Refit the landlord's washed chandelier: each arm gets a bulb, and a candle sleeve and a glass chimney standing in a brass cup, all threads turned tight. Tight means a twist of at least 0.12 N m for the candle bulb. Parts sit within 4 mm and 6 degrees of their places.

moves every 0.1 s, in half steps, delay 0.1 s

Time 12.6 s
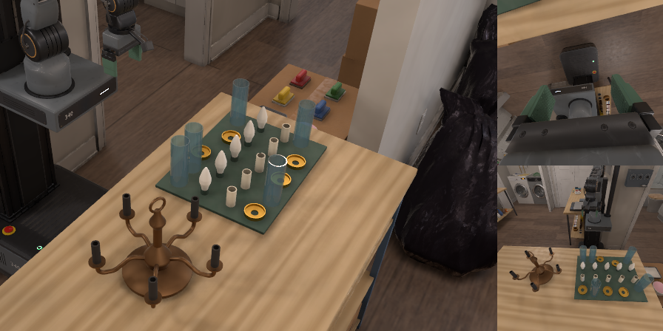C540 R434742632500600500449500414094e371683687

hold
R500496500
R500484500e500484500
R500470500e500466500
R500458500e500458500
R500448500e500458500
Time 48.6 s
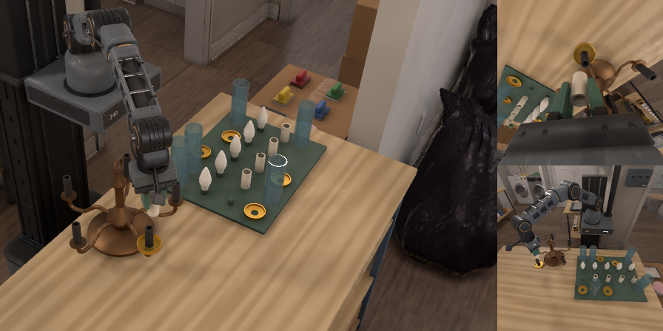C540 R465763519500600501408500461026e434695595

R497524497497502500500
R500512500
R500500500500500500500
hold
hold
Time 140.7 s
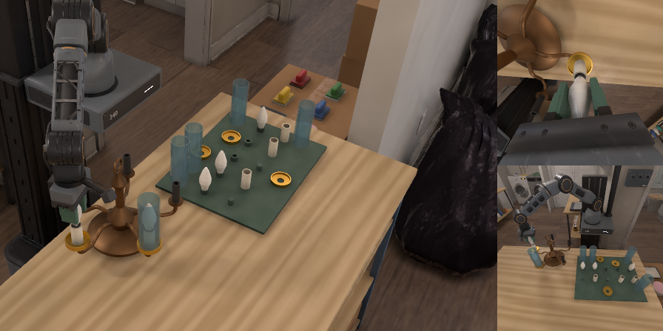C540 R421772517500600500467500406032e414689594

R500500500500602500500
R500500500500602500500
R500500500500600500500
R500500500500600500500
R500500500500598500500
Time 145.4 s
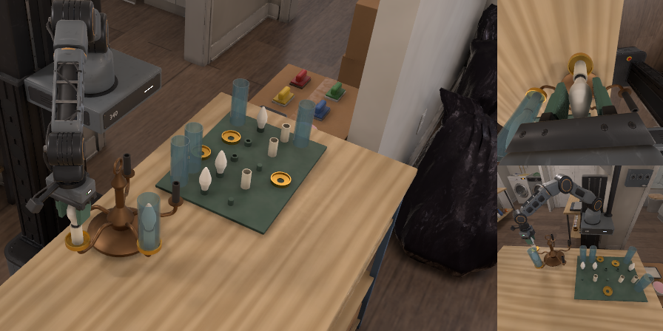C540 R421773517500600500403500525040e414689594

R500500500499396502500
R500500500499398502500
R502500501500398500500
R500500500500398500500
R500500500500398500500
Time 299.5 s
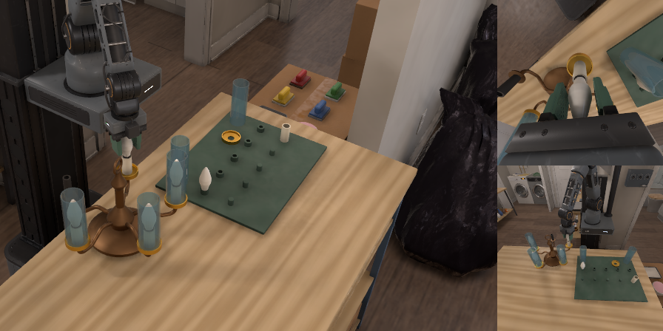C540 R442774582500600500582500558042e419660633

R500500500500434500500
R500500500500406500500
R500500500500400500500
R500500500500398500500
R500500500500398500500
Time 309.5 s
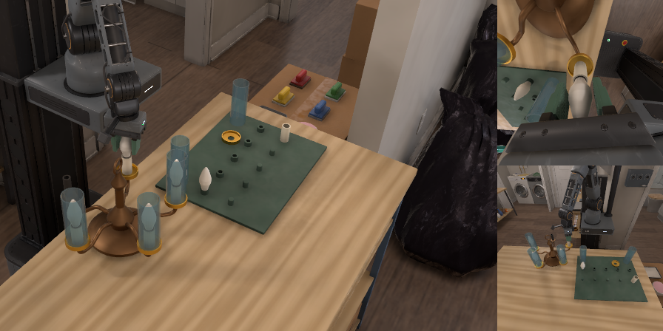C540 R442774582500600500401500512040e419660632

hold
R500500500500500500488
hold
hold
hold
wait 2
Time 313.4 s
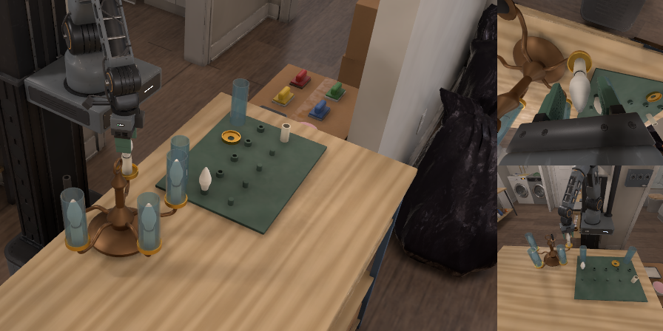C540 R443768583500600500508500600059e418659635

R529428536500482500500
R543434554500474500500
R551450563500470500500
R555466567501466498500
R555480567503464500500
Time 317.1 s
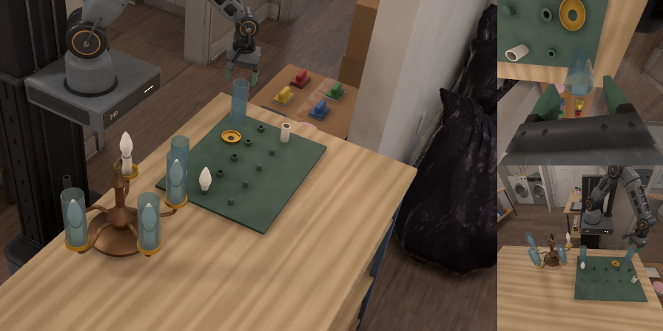C540 R519774674500600500402500521070e454671666

R500510500
R500510500
R500512500
R500512500
R500510500
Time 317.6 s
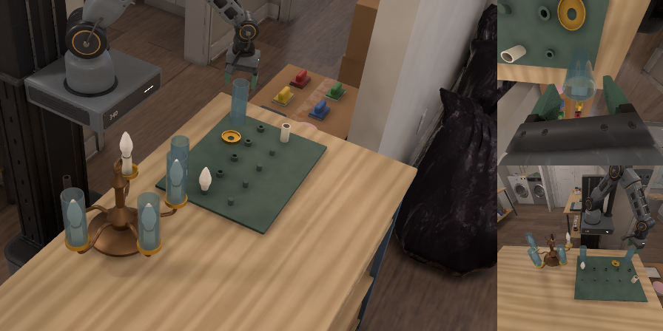C540 R519777674500600500402500521070e455672666

R498510499
R500512500
R501512498
R500510500
R500510500
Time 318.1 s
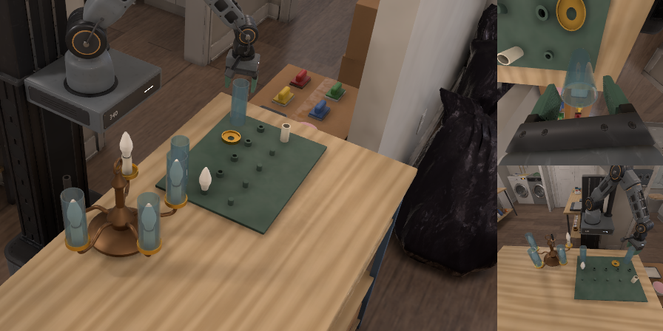C540 R519781674500600500402500521070e457673666

R500510500
R500510500
R500512500
R500512500
R500508500
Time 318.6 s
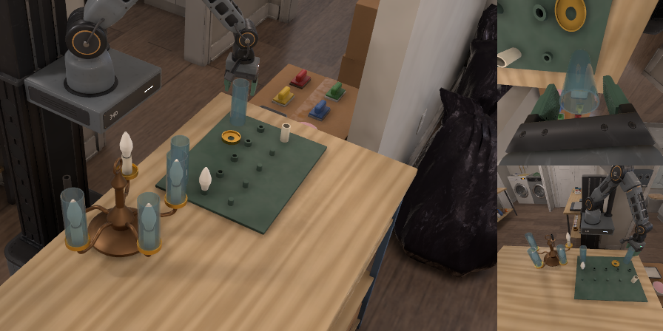C540 R519784674500600500402500521070e459675667

hold
hold
hold
R500500500500500500476
hold
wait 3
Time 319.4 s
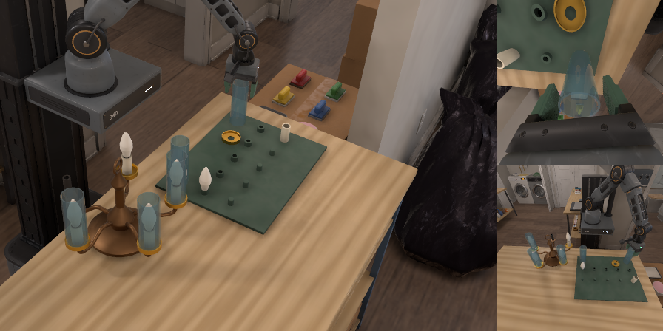C540 R519785674500600500402500521065e459675667

hold
hold
hold
R498490499
R497472495
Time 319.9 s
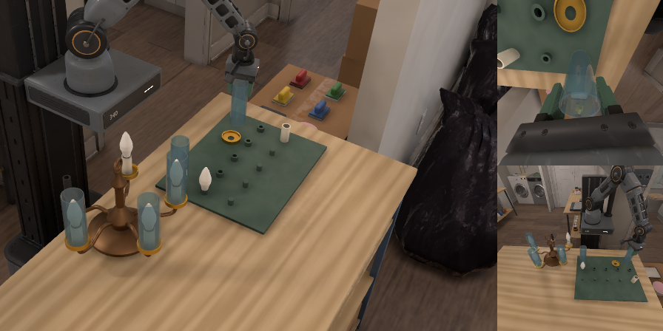C540 R519784674500600500402500521050e458674667

R489454485500494500500
R475444470500488500500
R463438454500484500500
R452438439499480502500
R446440434499478502500
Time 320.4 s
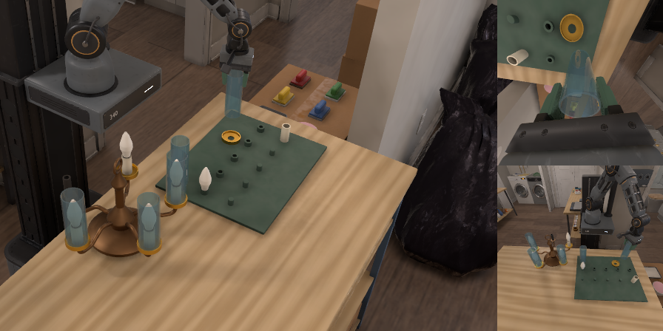C540 R511769664501600500400501509050e445665661

R443444431499478502500
R443446429499480502500
R441448427500480500500
R440450426500482500500
R440452426499484502500
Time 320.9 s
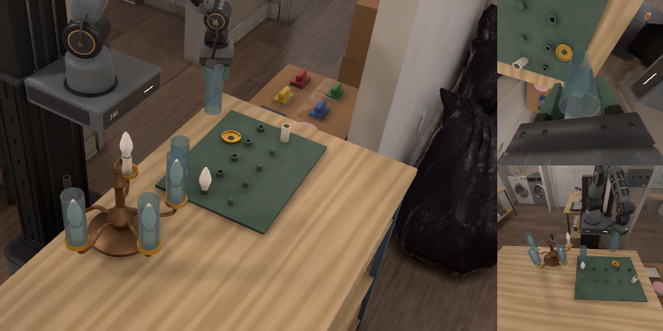C540 R494754645501600500400501490050e425656656

R440452426499484502500
R441452424499484502500
R440454423499486502500
R438456425499488502500
R438456425499490502500
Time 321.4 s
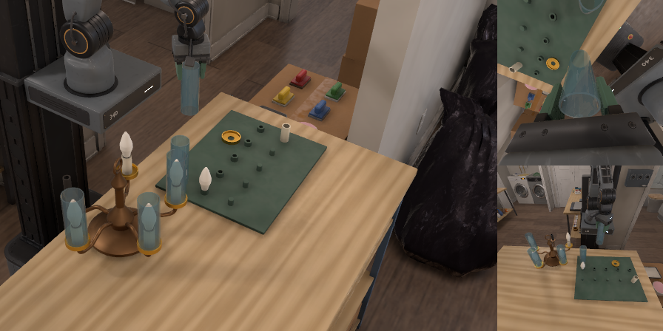C540 R477741625501600501403501476050e408654658

R440456423499492502500
R440458423499492502500
R440458423499490502500
R438460422499490502500
R437462420499492502500
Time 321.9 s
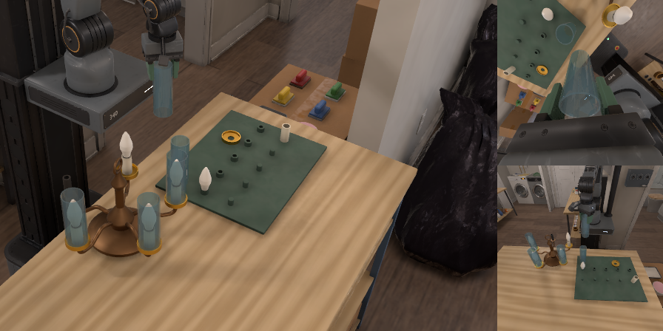C540 R460730604501600501405501468050e403654662

R435468419499490502500
R437474418499488502500
R443486426499490502500
R454504441499492502500
R469532462499494502500
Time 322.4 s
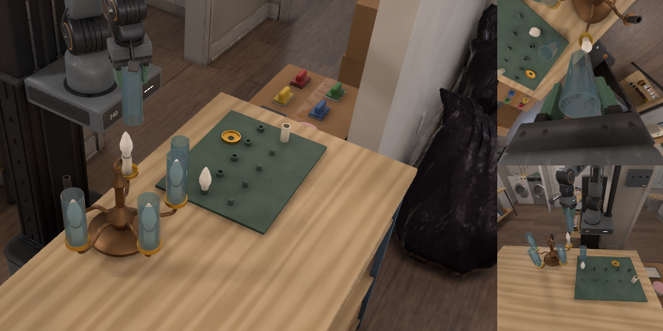C540 R445725586501600501408501460051e406654659

R489566482499496502500
R498588493
R501596498
R500590500
R500578500
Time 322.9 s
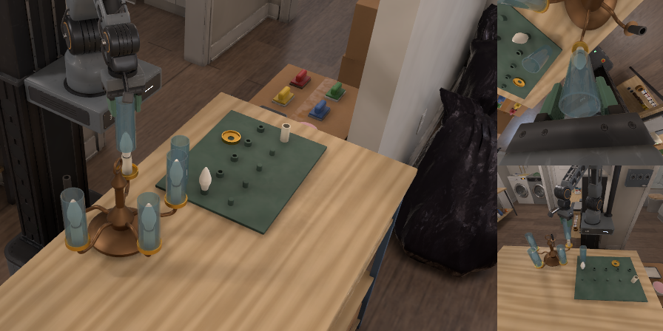C540 R442748582500600500409500458050e411655649

R500562500
R500544500
R500526500
R500510500
hold
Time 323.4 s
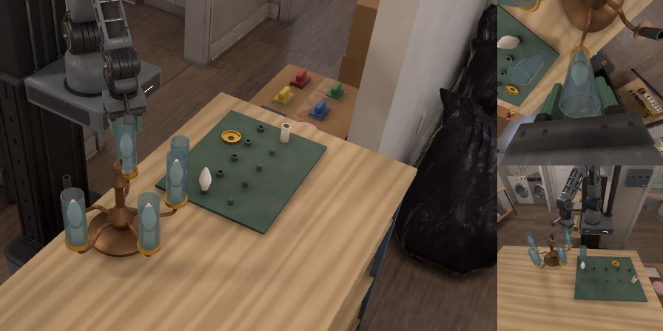C540 R442758582500600500409500458050e414656643

hold
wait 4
R500502500
R502506501
R500510503
R499510502
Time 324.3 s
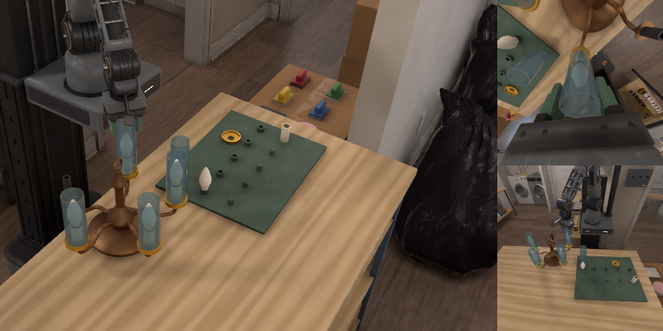C540 R442760583500600500409500458050e414656642

R499510502
R500510500
R500510500
R500510500
R500510500
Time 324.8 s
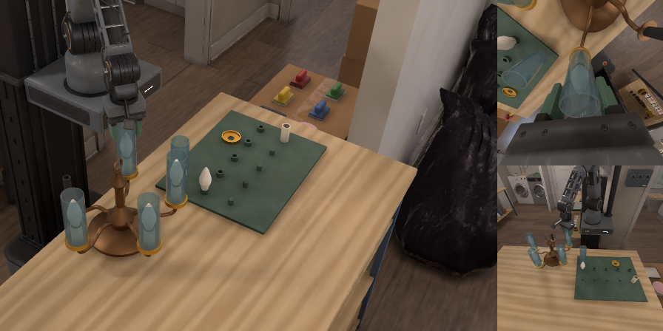C540 R442763583500600500409500458050e415657640

R500510500
R500510500
R500508500
hold
R500500500
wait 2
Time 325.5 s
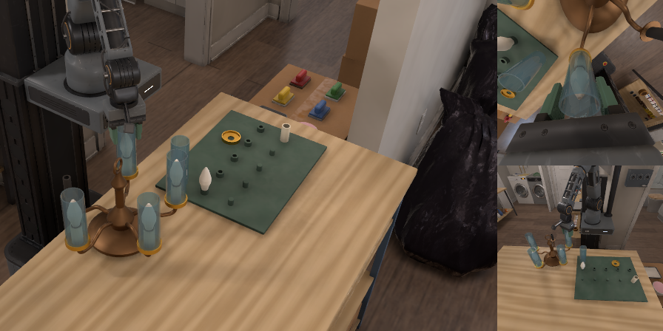C540 R442765583500600500409500458050e416657639

hold
hold
hold
R500500500500500500519
hold
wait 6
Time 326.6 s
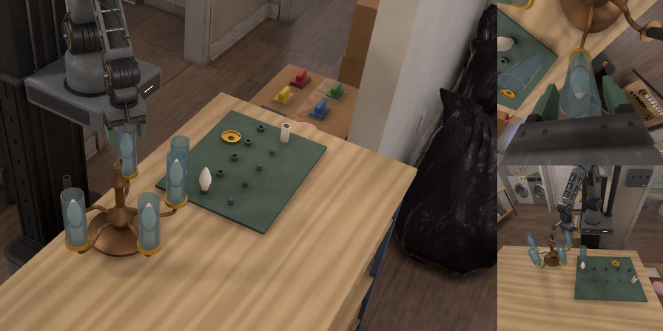C540 R442765583500600500409500458069e416657639

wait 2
R500482500
R500462500
R500444500
R498436499500502500500
R485444490500510500500
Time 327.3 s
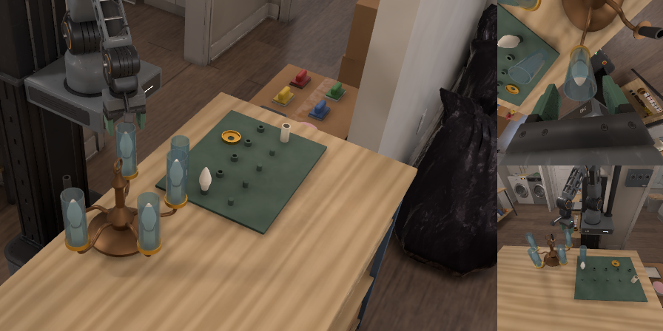C540 R442754582500600500409500458069e413655646

R469462478500520500500
R458482469500528500500
R454496462500532500500
R449506461500534500500
R448512459500534500500
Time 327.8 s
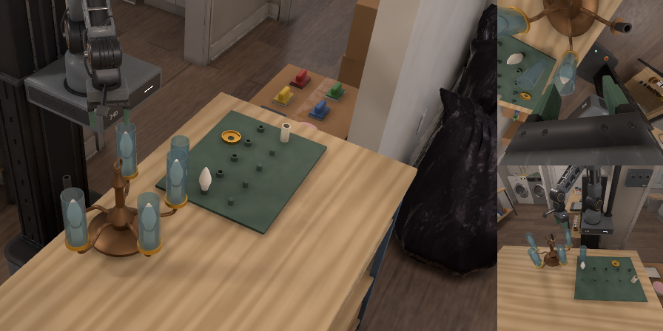C540 R430749574501600500401501483069e411656644

R446516458500534500500
R446518458499534502500
R443526458500534503500
R443536458500534500500
R449550461500530500500
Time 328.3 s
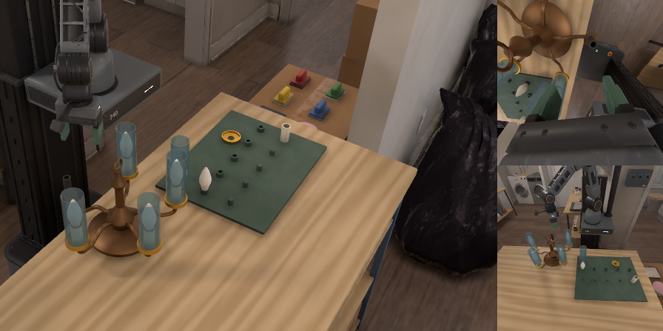C540 R415756563501600500401501517069e409659633

R455562466499524502500
R471566475499516502500
R486562488500508500500
R495548496499504502500
R500534500
